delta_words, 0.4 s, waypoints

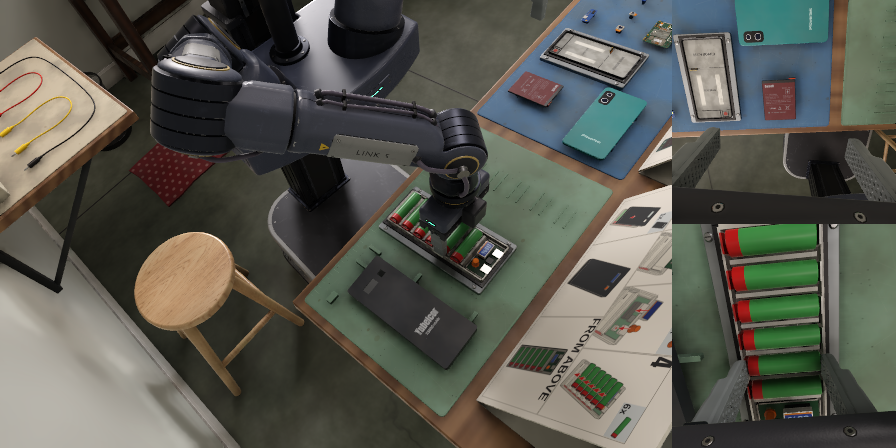R 55 705 393, 0 100 -1, 68 0 73, 64. L 259 508 695, 0 100 0, -77 0 -64, 110. Base. Camera 742, -17 84 52, 98 20 0

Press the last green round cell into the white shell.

R down 1 tipaway 1 open 12 L right 0 tipaway 0 B500500500
